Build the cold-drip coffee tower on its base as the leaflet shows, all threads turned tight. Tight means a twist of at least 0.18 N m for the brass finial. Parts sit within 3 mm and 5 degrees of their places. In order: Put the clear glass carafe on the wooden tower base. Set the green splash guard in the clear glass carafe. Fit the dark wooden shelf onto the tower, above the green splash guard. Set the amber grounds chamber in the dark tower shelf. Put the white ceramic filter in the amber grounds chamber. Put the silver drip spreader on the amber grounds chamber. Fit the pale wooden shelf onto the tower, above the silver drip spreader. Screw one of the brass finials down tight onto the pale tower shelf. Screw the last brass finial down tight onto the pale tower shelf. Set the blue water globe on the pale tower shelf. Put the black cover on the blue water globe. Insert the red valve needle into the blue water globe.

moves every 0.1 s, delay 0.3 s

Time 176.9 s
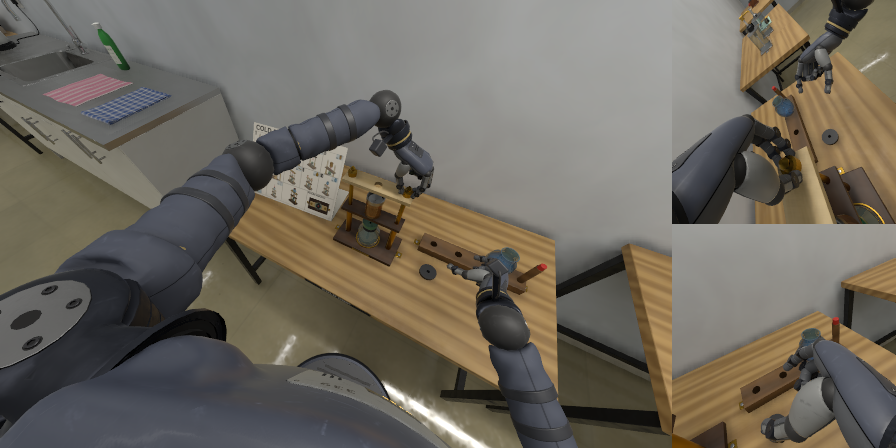C552 R586634321476564573595500531046t515505624i515588626m506544574r490540566l478539560e585623200 L549607362501600501407501537015t521469624i525437626m504441625r490458557l478459552e457568338

R501500500 Lt492473489i497517494m501513494
R509502501500503500500 L500499499t495488497i499507498m501505498
R519504502499508500500 L499499498500501501500t500501500i500499500m500499500
R528506503499512500500 Lt500502500i499498500m499498500
R535506503499514499500 L499500498t500503500i499497500m499497500
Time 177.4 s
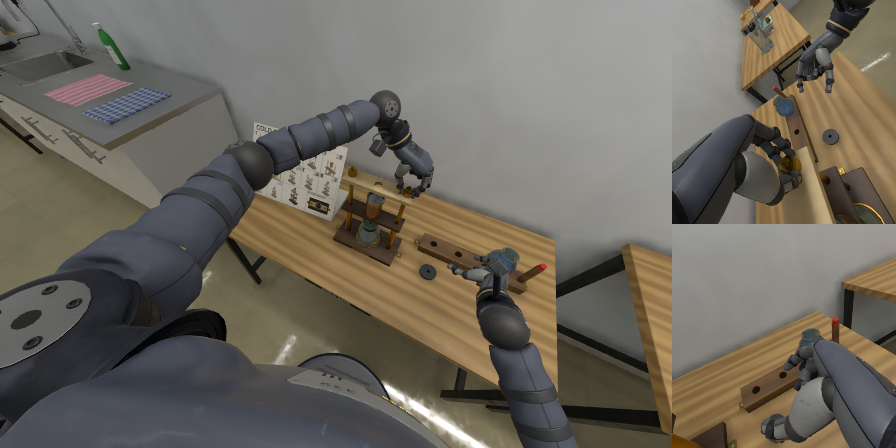C552 R586634321477564573595500530046t515505624i515588626m506544574r490540566l478539560e585623200 L549607362502600501407501537015t521469624i525437626m505441625r490457556l478458551e457568338

R538508503498515499500e497504515 Lt499504500i500497500m500496500
R540509504498516500500e498504518 L500500498500501500500t497509500i500491500m501488500r500501504l500500502
R542509506499517500500e497504521 L500500499t496507500i500493499m502487499l501502505
R543509506499517500500 L500499500t495505500m502491499r500503504l501503505
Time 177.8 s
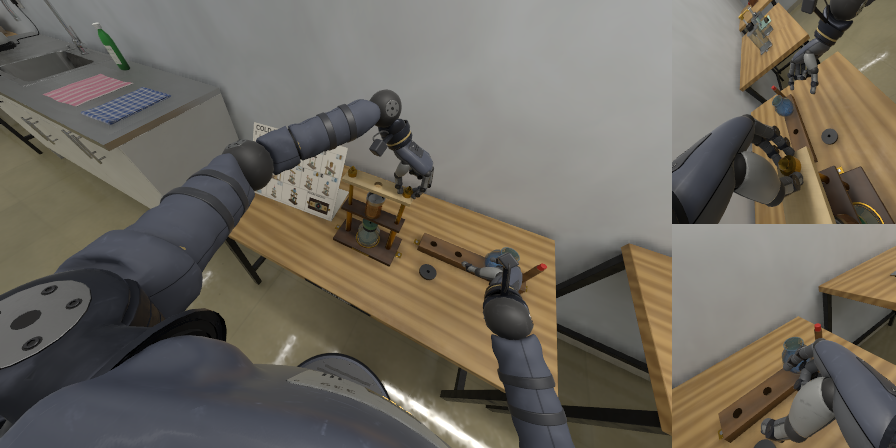C552 R600636322490566575599500513046t515505624i515588626m506544574r490540566l478539560e582625204 L548607362501600501407500537021t521472624i524434626m504438626r490457556l478458551e457567338

R540510507498516500500 L499490500i499499500m502498500r500501505l501502505
R537510507498515500500 L499478500l500500503
R531509506499512500500 L498474496499496500500t499500500r500500504l500500503
R524508505499509500500 L496477492497492501500m500501500
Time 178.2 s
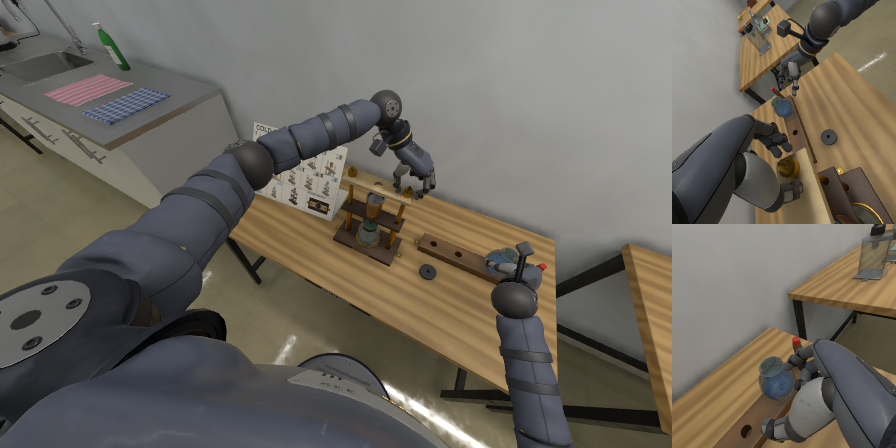C552 R621641325510568573599500486046t515505624i515588626m506544574r490540566l478539560e581627215 L548605361501600501408500538038t516479624i524427625m506425625r490460561l479461556e457567338

R516506505499507500500e503498514 L493483488496488501500r500500502
R509504504 L491488486495486501500
R504502503 L491492485495484501500
L491494484494483501500
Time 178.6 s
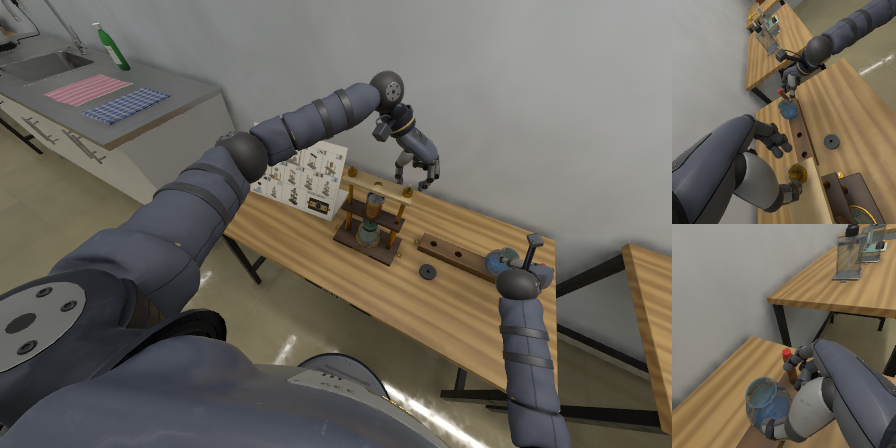C552 R632645327520569570596501472046t515505624i515588626m506544574r490540566l478539560e581627222 L547596359500600499405500531037t516479624i524427626m506427625r490460565l478461559e455564339

L490496483494483501500e478497500
L490498484494483500500
L490498487494482500500
L489499489493482500500
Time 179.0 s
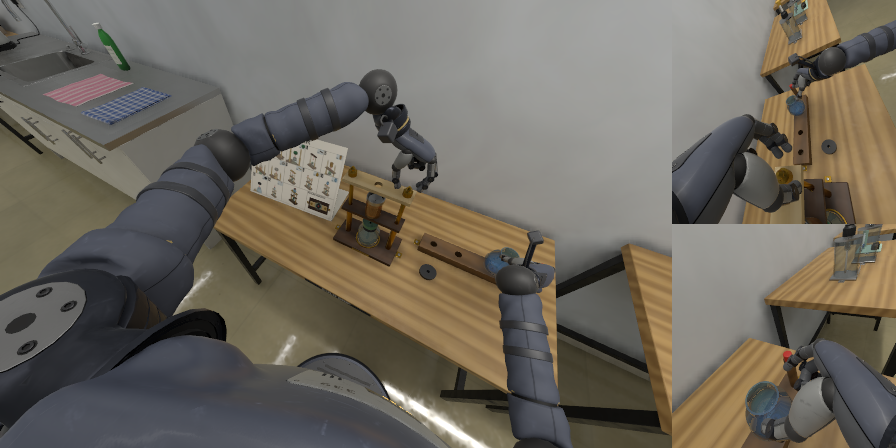C552 R634646329521569569596500471046t515505624i515588626m506544574r490540566l478539560e582626225 L543593352500600491400501507037t515479624i524427626m506427625r490460566l478461559e447563339

L489500490493483499500
L489501491494483498500
L489501494494483498500
L489502495494483498500
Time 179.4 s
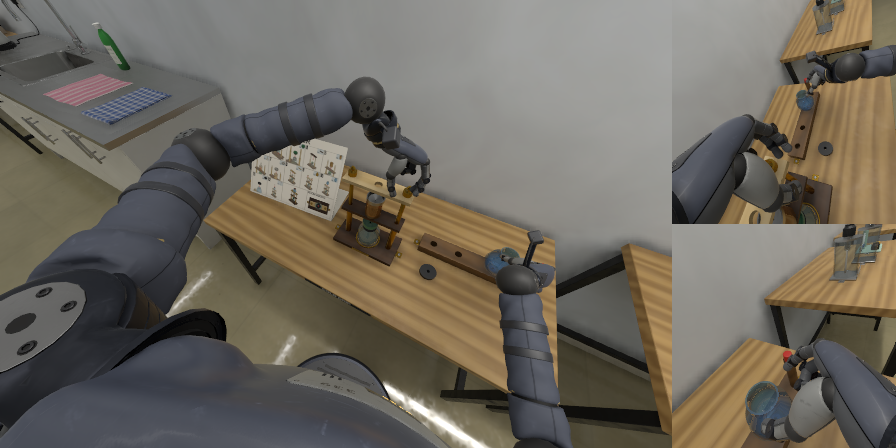C552 R633645329521569569596500471046t515505624i515588626m506544574r490540566l478539560e582626225 L539592346504598482402500480037t515479624i524427626m506427625r490460566l478461559e438562339

L488503497494483498500
L488504498494483497500
L488504498494483497500e480501494
L487505499495483496500
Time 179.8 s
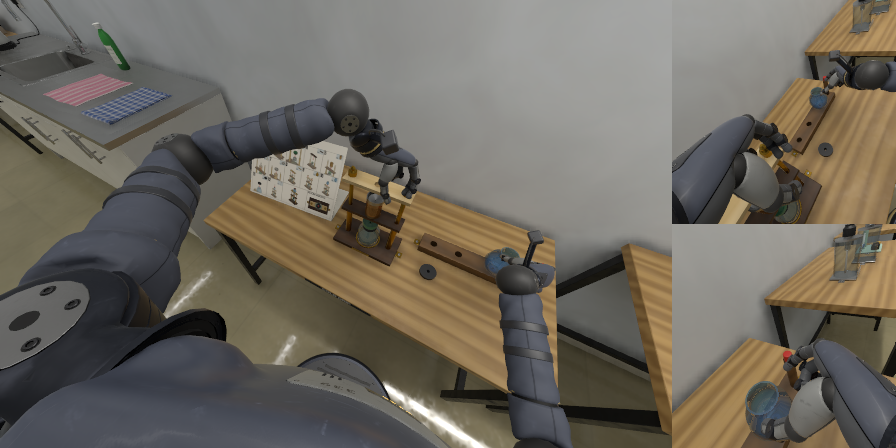C552 R633645329521569569596500471046t515505624i515588626m506544574r490540566l478539560e582626225 L535593343512596476410501456037t515479624i524427626m506427625r490460566l478461559e429564337

L487505501495483496500
L487506501495483496500
L488506501495483495500
L487508501496483495500
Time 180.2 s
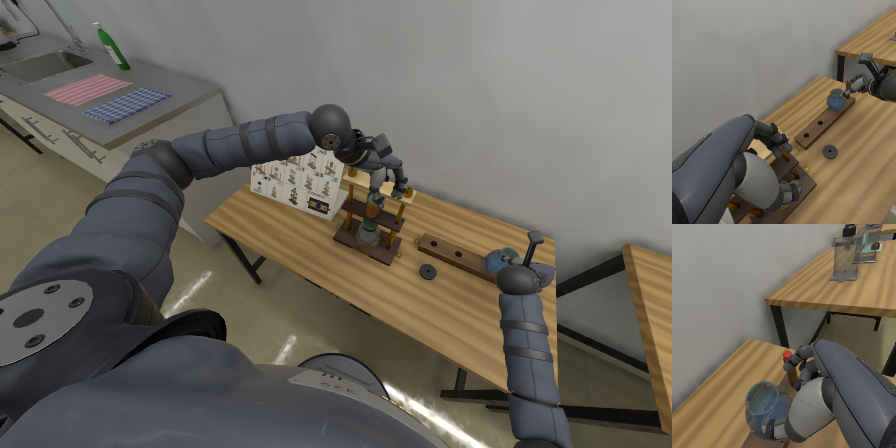C552 R633645329521569569596500471046t515505624i515588626m506544574r490540566l478539560e582626225 L529595343524593473424501435037t515479624i524427626m506427625r490460566l478461559e421565334

L487510501496483495500
L486511499496483495500
L486513498496483494500
L487515497497483494500
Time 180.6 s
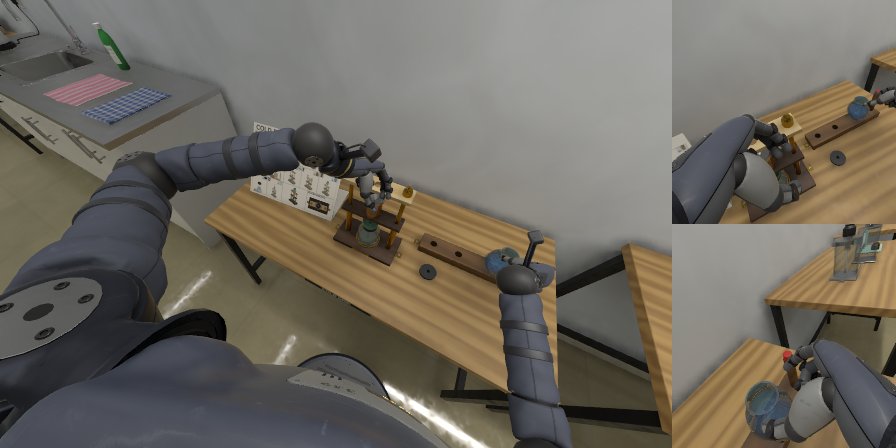C552 R633645329521569569596500471046t515505624i515588626m506544574r490540566l478539560e582626225 L524598343538589475444501417037t515479624i524427626m506427625r490460566l478461559e413568330

L487517495498483494500
L486519493498483493500
L486521492498483493500
L486522491498484493500
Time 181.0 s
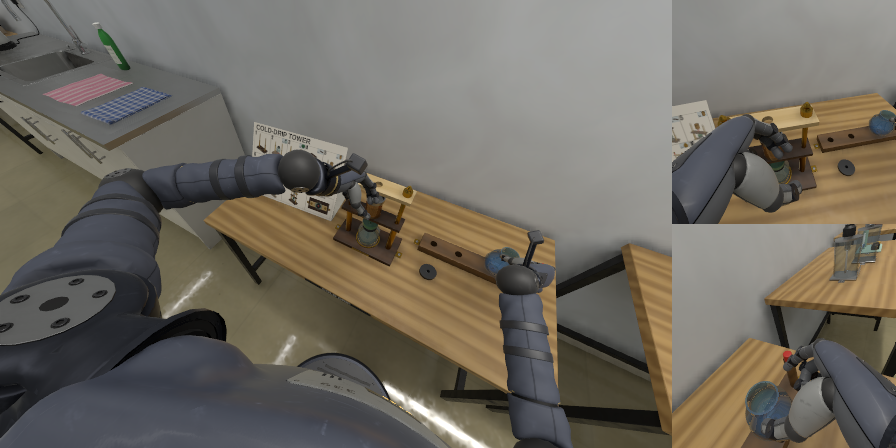C552 R633645329521569569596500471046t515505624i515588626m506544574r490540566l478539560e582626225 L519604343551584482466500406037t515479624i524427626m506427625r490460566l478461559e406573324

L486524490499484492500e489517481
L486527489500483492500
L485529487500483493500
L486529486501484493500
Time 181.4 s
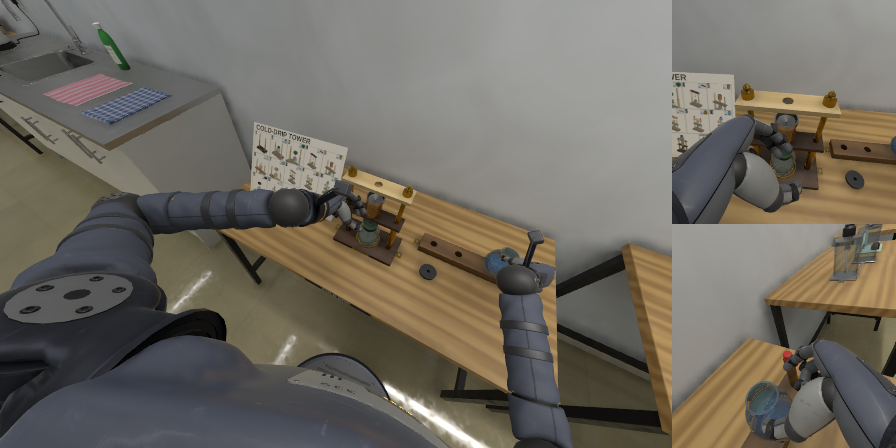C552 R633645329521569569596500471046t515505624i515588626m506544574r490540566l478539560e582626225 L513612340563578494491500400037t515479624i524427626m506427625r490460566l478461559e401581317

L487527487501485493500
L489525488501487494500
L491522490501489495500e500516483
L493519491501491496500
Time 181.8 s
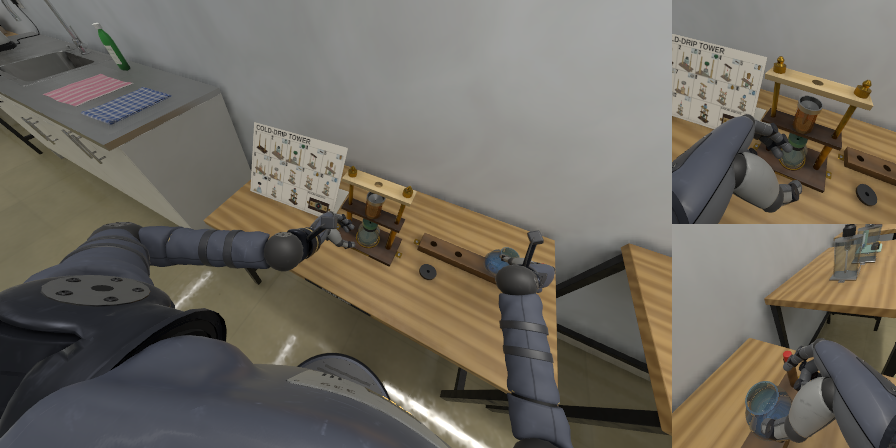C552 R633646329521569569596500471046t515505624i515588626m506544574r490540566l478539560e582626225 L508625335571570511515500401037t515479624i524427626m506427625r490460566l478461559e397591307

L496511494501495497500
hold
hold
hold
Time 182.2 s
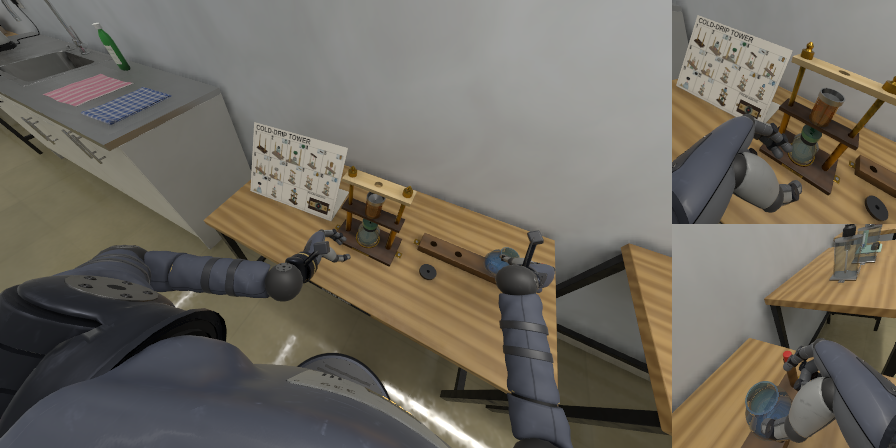C552 R633646329521569569596500471046t515505624i515588626m506544574r490540566l478539560e582626225 L504633331573564522530500405037t515479624i524427626m506427625r490460566l478461559e396598299

L500500500
hold
R499500499
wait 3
R502507506500501500500
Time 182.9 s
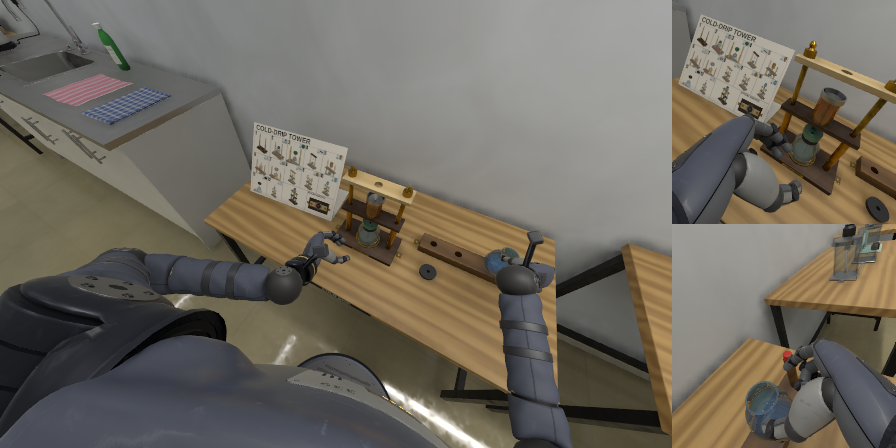C552 R633646328521569569596500471046t515505624i515588626m506544574r490540566l478539560e582627225 L504634331573564523530500405037t515479624i524427626m506427625r490460566l478461559e396599298

R503513512
R504514514
R503513513t500504500i500497500
R503511511t500505500i500496500
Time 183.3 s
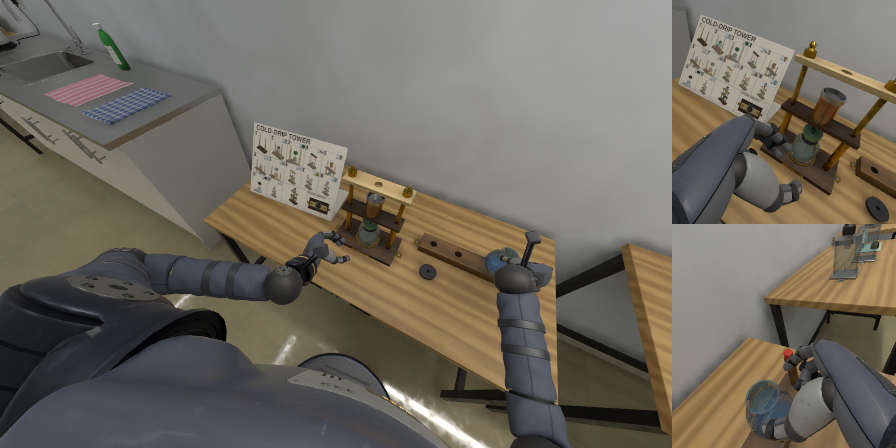C552 R634648330522569569595500470046t515505624i515588626m506544574r490540566l478539560e581627226 L504633331573564523530500405037t515479624i524427626m506427625r490460566l478461559e396599298

R503509509t500505500
R502507507t500505500i500496500
R501505505t500504500i500496500
Rt500504500i500496500
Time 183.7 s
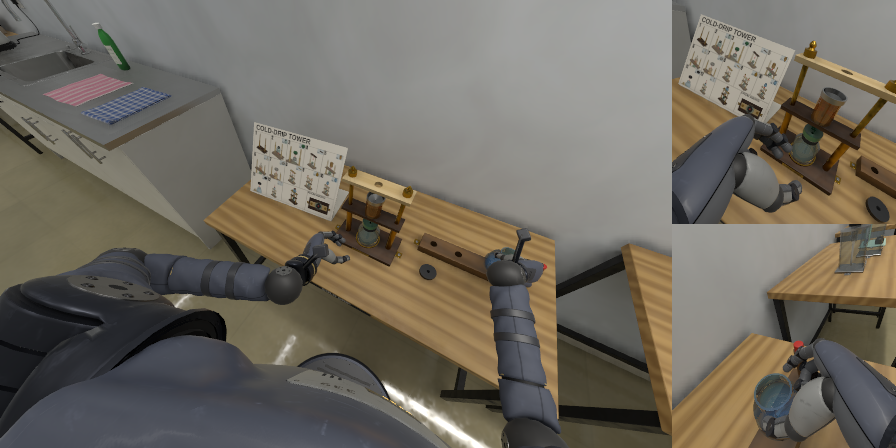C552 R635653336522569569595500470040t515509624i515585626m506544574r490540566l478539560e581626232 L504634331573564523530500405037t515479624i524427626m506427625r490460566l478461559e396599298

Rt500503500i500495500
R500500500t500504500i500495500
Ri499495500
Ri500496500
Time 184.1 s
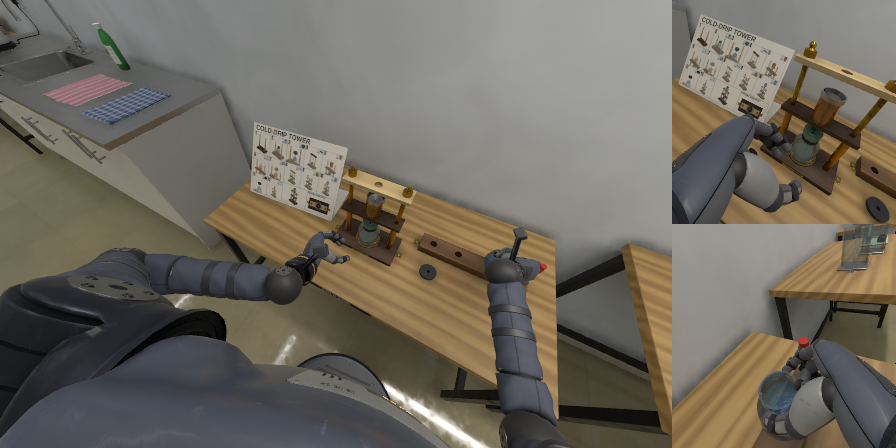C552 R636655337522569569595500470035t515513624i515581626m506544574r490540566l478539560e581626233 L504634331573564523530500405037t515479624i524427626m506427625r490460566l478461559e396599298

Rt501512499i501488498m500500498r500500498l501501498
Rt501520497i502480496m500500497r500500497
Rt501521496i502479495m500500497l501500497
R500498500t501524495i502478495m500500497r500500497l501500497
R500487500t502523496m500500497r500500497
R500474500m500500497r500500497l500500498
R496466502500499500500m500500497r500500497l500500498e507497502
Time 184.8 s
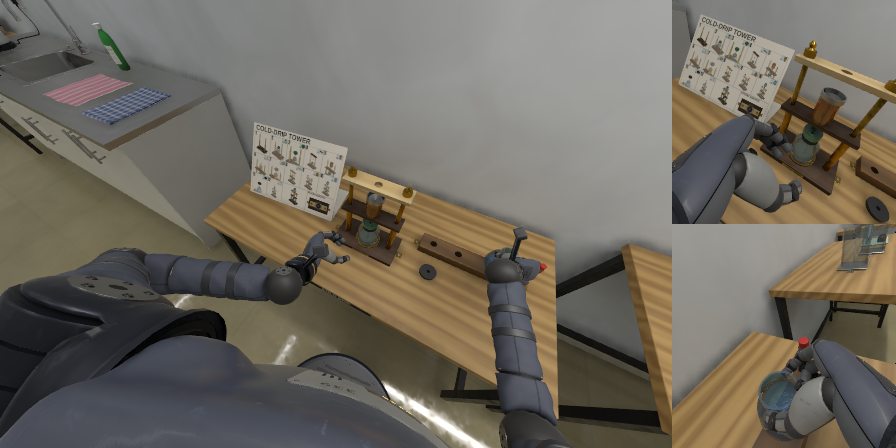C552 R636655337522569569595500470031t515515624i515577625m506544571r490540563l479539557e581626234 L504634331573564523530500405037t515479624i524427626m506427625r490460566l478461559e396599298

R491464505500498500500
R483465510500495500500m500500497r500501497l500501498
R474467514500492500500
R467469518500490500500m500500497r500501498l500501498
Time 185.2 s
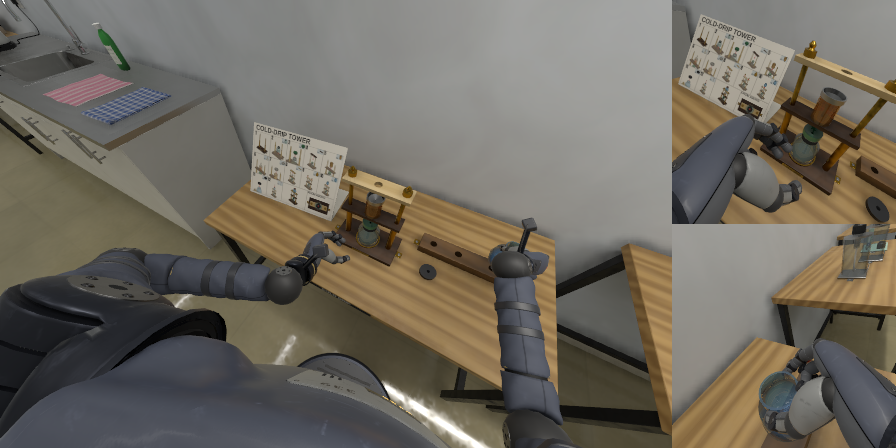C552 R634644338521569569596500471031t514515624i514577625m506544567r490540560l479539554e582625234 L504634331573564523530500405037t515479624i524427626m506427625r490460566l478461559e396599298

R463470521500489500500e499497514
R462470521500489500500m500501498r500501499l500501499e499496516
R463468519501490500500e499494518
R463467518501491500500e507490519
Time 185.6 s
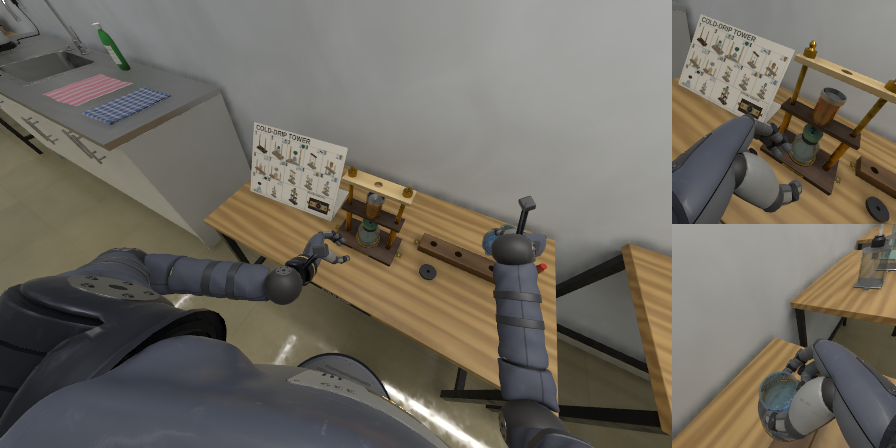C552 R622630344512569571598500483031t514515624i514577625m506544564r490541557l479541552e581624238 L504634331573564523530500405037t515479624i524427626m506427625r490460566l478461559e396599298

R463466518500491500500r499501499l500501499e508489522
R464465517500491500500e503489525
R463465517500491500500e506485526
R463464517500491500500e507482527
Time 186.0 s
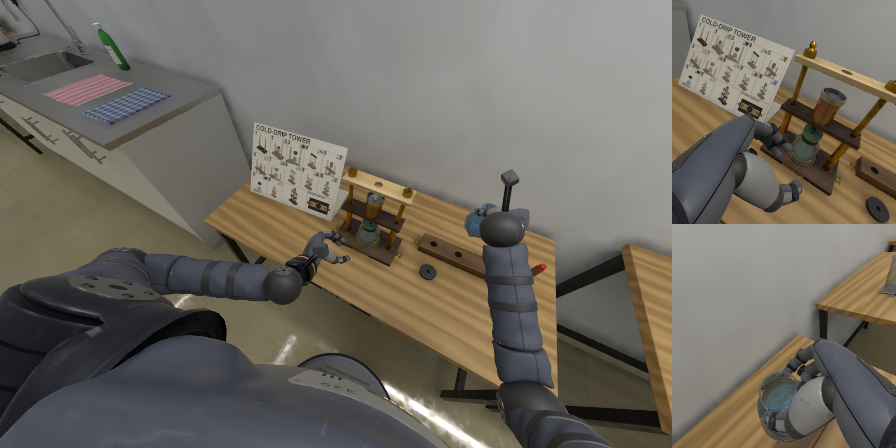C552 R606617353502569573600500497031t514515624i514577625m506545563r490542557l478541551e582622245 L504634331573564523530500405037t515479624i524427626m506427625r490460566l478461559e396599298

R464464516500492500500e509479528
R463465515500492500500e511475529
R464465515500492500500e510473529
R463466515500491501500e509470529
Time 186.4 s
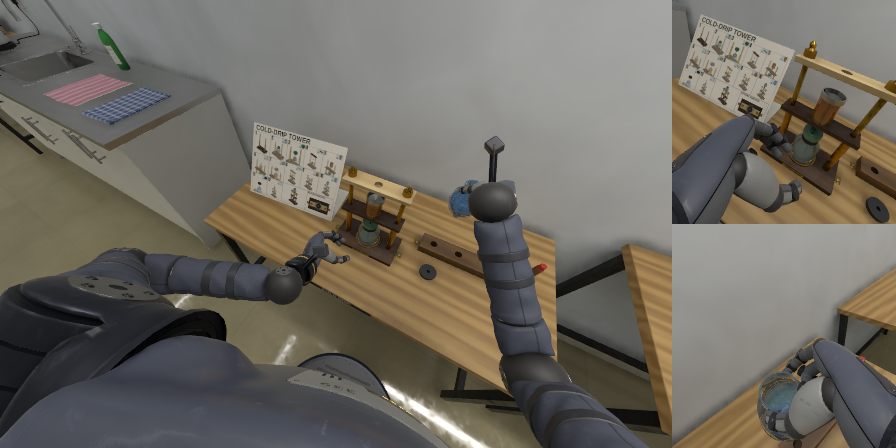C552 R589601360493569572600500510031t514515624i514577625m506545563r490542556l478542551e585615257 L504634331573564523530500405037t515479624i524427626m506427625r490460566l478461559e396599298

R460467514500491501500e509467529
R459470512500490500500e500472527
R457473511500490500500e487480525
R454477509500489500500t501523496r500501500e480486522
